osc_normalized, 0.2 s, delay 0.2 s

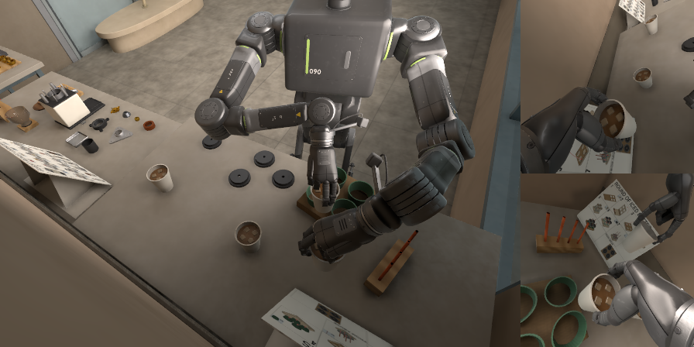R 391 51 197, 0 0 -100, 97 26 0, 72, tips 15 4 125, 24 92 125, 6 92 126, -10 43 56, -22 42 51. L 599 80 281, 0 1 -100, -35 94 1, 72, tips 15 -5 125, 24 -92 125, 6 -91 125, -10 -42 56, -22 -41 51. Base. Camera 861 55 847, -58 -24 -78, -28 95 -9

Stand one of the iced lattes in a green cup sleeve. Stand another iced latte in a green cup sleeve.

[0.003, 0.000, -0.001, 0.000, 0.000, 0.000, -0.19, 0.000, 0.000, 0.000, 0.000, 0.000, 0.000, 0.000, 0.000, 0.000, 0.000, 0.000, 0.000, 0.000, 0.000, 0.000, 0.003, 0.000, -0.002, 0.000, 0.000, 0.000, -0.19, 0.000, 0.000, 0.000, 0.000, 0.000, 0.000, 0.000, 0.000, 0.000, 0.000, 0.000, 0.000, 0.000, 0.000, 0.000, -0.213, 0.227, 0.001]
